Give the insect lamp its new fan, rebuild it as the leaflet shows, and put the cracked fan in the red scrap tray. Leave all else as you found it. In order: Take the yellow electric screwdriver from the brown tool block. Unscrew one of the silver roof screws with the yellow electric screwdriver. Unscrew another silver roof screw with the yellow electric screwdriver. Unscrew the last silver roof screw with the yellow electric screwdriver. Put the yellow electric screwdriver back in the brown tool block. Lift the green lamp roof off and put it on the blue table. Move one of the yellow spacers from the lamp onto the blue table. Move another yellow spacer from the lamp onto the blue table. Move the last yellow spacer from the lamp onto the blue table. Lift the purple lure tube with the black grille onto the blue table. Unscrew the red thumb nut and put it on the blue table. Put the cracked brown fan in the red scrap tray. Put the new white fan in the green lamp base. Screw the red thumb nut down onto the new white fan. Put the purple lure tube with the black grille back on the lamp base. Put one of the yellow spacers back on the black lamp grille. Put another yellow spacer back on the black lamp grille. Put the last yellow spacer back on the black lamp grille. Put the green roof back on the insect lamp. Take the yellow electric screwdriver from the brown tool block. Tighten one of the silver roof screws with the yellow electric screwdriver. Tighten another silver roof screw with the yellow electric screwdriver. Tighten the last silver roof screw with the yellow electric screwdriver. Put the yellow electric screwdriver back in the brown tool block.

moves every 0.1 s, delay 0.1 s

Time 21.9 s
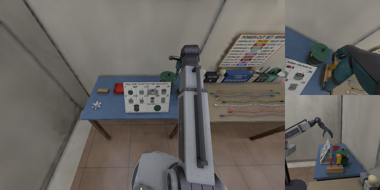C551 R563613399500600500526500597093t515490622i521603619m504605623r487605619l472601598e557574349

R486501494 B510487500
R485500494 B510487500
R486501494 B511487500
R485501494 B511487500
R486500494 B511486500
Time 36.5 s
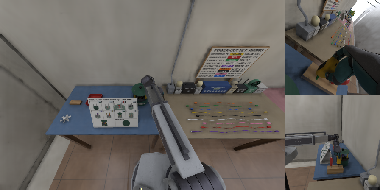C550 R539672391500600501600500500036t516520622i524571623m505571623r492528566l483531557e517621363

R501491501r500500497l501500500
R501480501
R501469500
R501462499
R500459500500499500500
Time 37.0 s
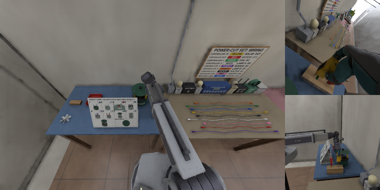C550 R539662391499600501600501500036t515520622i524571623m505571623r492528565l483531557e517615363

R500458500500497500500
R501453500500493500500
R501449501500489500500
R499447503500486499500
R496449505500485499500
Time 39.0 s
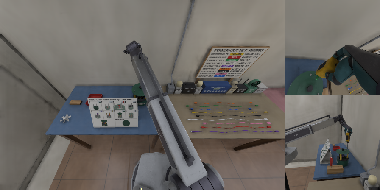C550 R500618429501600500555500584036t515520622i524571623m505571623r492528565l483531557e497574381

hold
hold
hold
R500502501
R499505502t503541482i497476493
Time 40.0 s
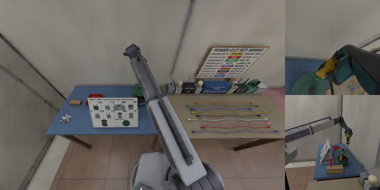C550 R499623430500600500555500584036t515520622i523570623m505571623r492528565l483531557e495579382

R501506500
R501506500
R501509500
R501509500
Rt505542482i498477494
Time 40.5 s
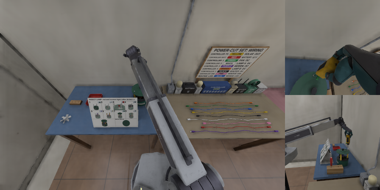C550 R493626431500600501555499584036t515520622i523570623m505570623r492528565l483531557e489582383

hold
R501508501
hold
hold
R501508500
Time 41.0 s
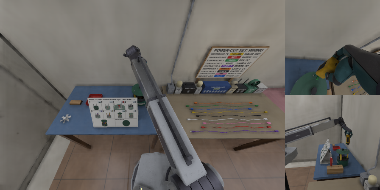C550 R493625431500600501555499584036t515519622i524570623m505570623r492528565l483531557e489582383

hold
hold
R501508501
hold
hold
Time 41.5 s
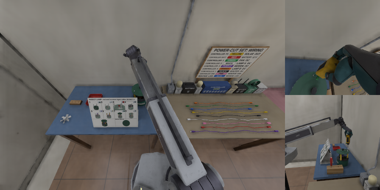C550 R493625431500600501555499584036t515519622i524570623m505570623r492528565l483531557e489581383

hold
R501507500
hold
hold
hold
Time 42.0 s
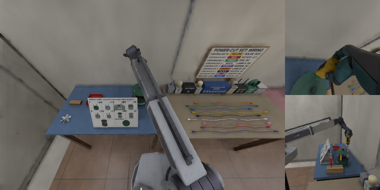C550 R493625431500600501555499584036t515519622i524570623m505570623r492528565l483531557e489581383

hold
R501507501
hold
hold
hold
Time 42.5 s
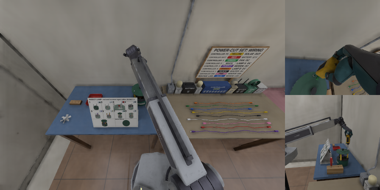C550 R493625431500600501555499584036t515519622i524570623m505570623r492528565l483531557e489581383

hold
R501508500
hold
hold
hold
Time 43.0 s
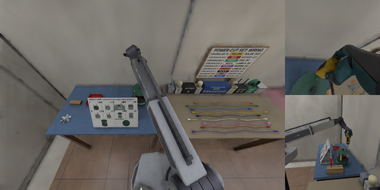C550 R493625431500600501555499584036t515519622i524570623m505570623r492528565l483531557e489581383

hold
hold
R501508501
R501504501
R501501500
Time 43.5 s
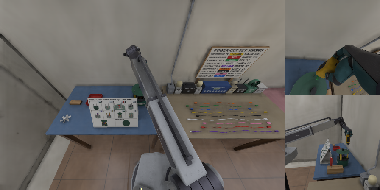C550 R493624431500600501555499584036t515519622i524570623m505570623r492528565l483531557e489581383

R501501500
hold
hold
hold
hold
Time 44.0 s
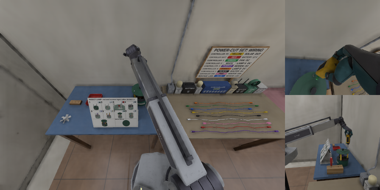C550 R499623430500600500555500584036t515519622i524570623m505570623r492528565l483531557e495579382

hold
hold
hold
hold
hold
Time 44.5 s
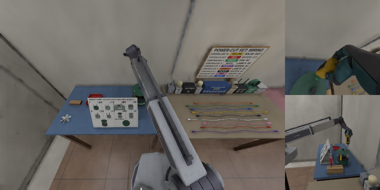C550 R499623430500600500555500584036t515519622i524570623m505570623r492528565l483531557e495579382

hold
hold
hold
hold
hold
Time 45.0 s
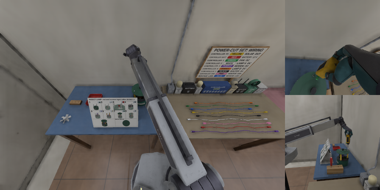C550 R499623430500600500555500584036t515519622i524570623m505570623r492528565l483531557e495579382

hold
hold
hold
hold
hold
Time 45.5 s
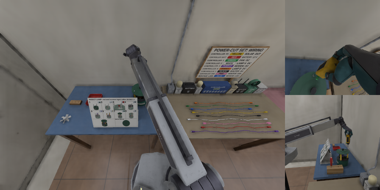C550 R499623430500600500555500584036t515519622i524570623m505570623r492528565l483531557e495579382

hold
R501498500
R501494500
R501489500
R501486500
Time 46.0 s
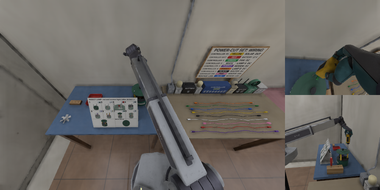C550 R499622430500600500555500584036t515519622i524570623m505570623r492528565l483531557e495579382

R501487500
R500489499
R497493494
R493498487
R488501479
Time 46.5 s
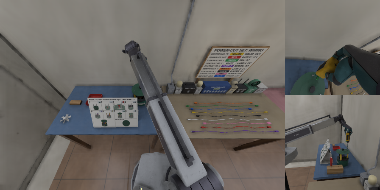C550 R497617429500600500555500584036t515519622i524570623m505570623r492528565l483531557e494574381

R484501473500500501500
R482501469
R481501468499500501500
R483501471
R486501476
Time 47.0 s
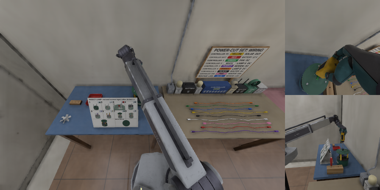C550 R488618414499600500555500584036t515519622i524570623m505570623r492528565l483531557e487575368

R490500482
R493500488500500501500
R497500494
hold
hold
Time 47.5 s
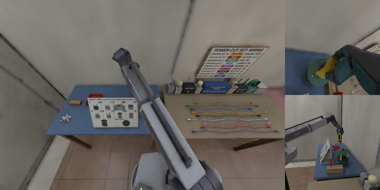C550 R483619406498600501555501584036t515519622i524570623m505570623r492528565l483531557e483576360

R500503501
R498507501
R498508501
R500507500
R501507500
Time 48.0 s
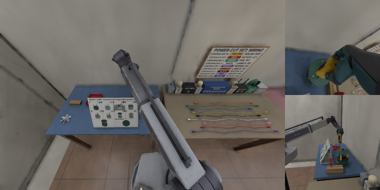C550 R482621407498600500555501584036t515519622i524570623m505570623r492528565l483531557e483578360

R501506500
R501505500
R501505500
R502507500
R501509500
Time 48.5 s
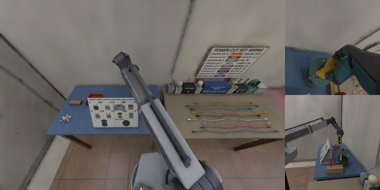C550 R482624407498600501555500584036t515519622i524570623m505570623r492528565l483531557e483581360

R501509500
hold
hold
hold
hold
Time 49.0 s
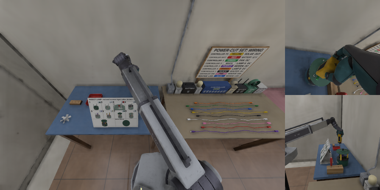C550 R477626407498600501555500584036t515519622i524570623m505570622r492528565l483531557e477582360

R501508501
hold
hold
R501508500
hold
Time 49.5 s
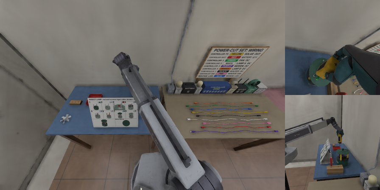C550 R477626407498600501555500584036t516519622i524570623m505570622r492528565l483531557e477582360

R501508500
hold
R501508501
hold
hold
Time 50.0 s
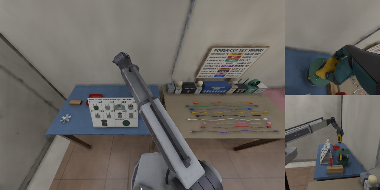C550 R477625407498600501555500584036t515519622i524570623m505570622r492528565l483531557e477582360

R500508500
hold
R501508500
Rm500479492
R501508501
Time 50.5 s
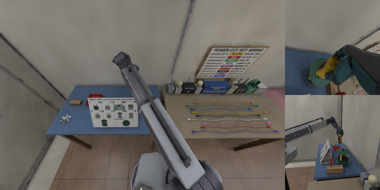C550 R477625407498600501555500584036t516519622i524570623m505570622r492528565l483531557e477582360

hold
hold
R501508500
hold
hold
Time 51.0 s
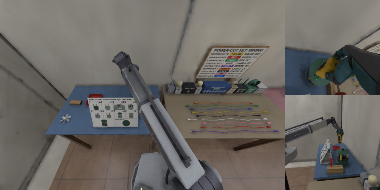C550 R477625407498600501555500584036t515519622i524570623m505570623r492528565l483531557e477581360

hold
hold
hold
hold
hold
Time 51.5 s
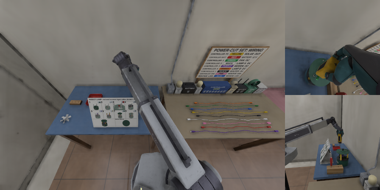C550 R477625407498600501555500584036t515519622i524570623m505570623r492528565l483531557e477581360

R501505500
R501502500
R501501501
hold
R501502500
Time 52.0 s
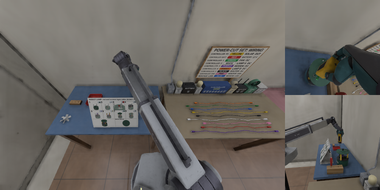C550 R482623407498600500555501584036t515519622i524570623m505570623r492528565l483531557e483580360

hold
hold
hold
hold
hold
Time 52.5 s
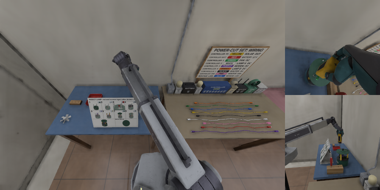C550 R482623407498600501555500584036t515519622i524570623m505570623r492528565l483531557e483580360

hold
hold
hold
hold
hold
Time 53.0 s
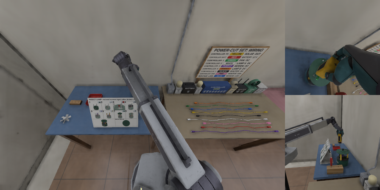C550 R477624407498600501555500584036t515519622i524570623m505570623r492528565l483531557e477581360

hold
hold
hold
hold
hold
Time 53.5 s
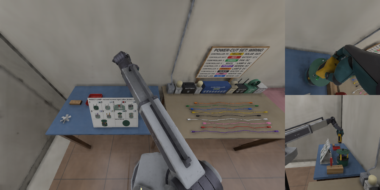C550 R477624407498600501555500584036t515519622i524570623m505570623r492528565l483531557e477581360

hold
hold
hold
hold
R501498500
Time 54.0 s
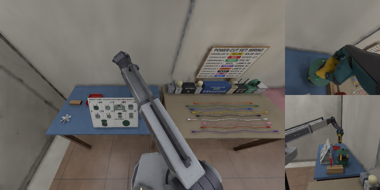C550 R477624407498600501555500584036t515519622i524570623m505570623r492528565l483531557e477581360

R501494500
R501489500
R501486500
R501487500
R502490500
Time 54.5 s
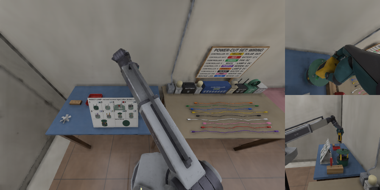C550 R482618407498600500555501584036t515520622i524570623m505570623r492528565l483531557e483575360

R509494500
R518498499
R527501498
R534501497
R539501497
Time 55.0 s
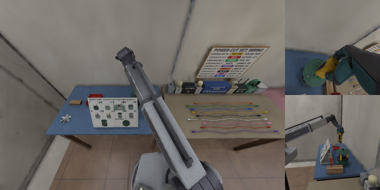C550 R491617406498600500555501584036t515520622i524570623m505570623r492528565l483531557e488575359

R540501497500500501500
R537502497m500478490
R532501497
R524500498
R516500499
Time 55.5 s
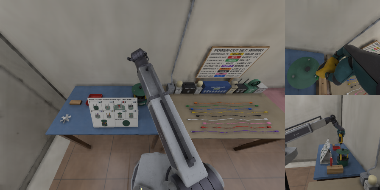C550 R509618404497600500555501584036t515519622i524570623m505570623r492528565l483531557e506576357

R508500500
hold
R501499500
hold
R501500500
R502504500
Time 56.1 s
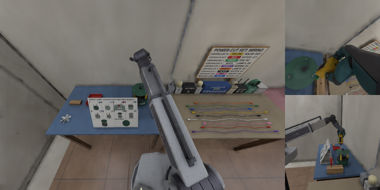C550 R512618404497600500555501584036t515519622i524570623m505570623r492528565l483531557e509576356

R502507500
R502508500
R501508500
R501507500
R501505500
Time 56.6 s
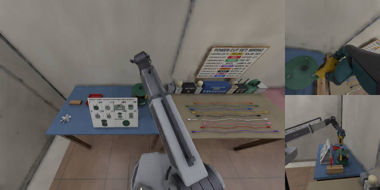C550 R512623404497600500555501584036t515519622i524570623m505570623r492528565l483531557e509579356

R501505501
R501506501
R501507500
R501509499
R501510500
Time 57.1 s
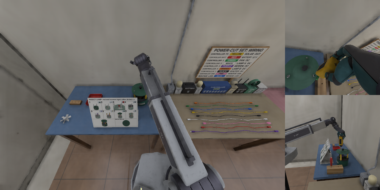C550 R507626405497600501555501584036t516519622i524570623m505570623r492528565l483531557e504582356

hold
R501509501
hold
hold
R500509500
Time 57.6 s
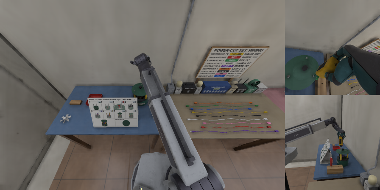C550 R507626405497600501555501584036t516519622i524570623m505569622r492528565l483531557e504583357

hold
hold
R501509501
hold
hold
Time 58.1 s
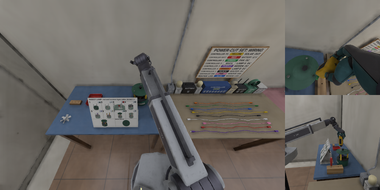C550 R507625405497600501555501584036t516519622i524570623m505569622r492528565l483531557e504582357

R500509500
hold
hold
R501509501
hold
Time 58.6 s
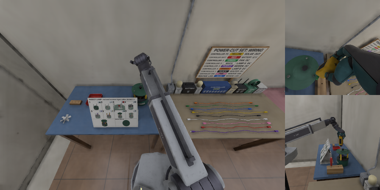C550 R507625405497600501555501584036t516519622i524570623m505569622r492528565l483531557e504582357

hold
hold
R500509500
hold
hold
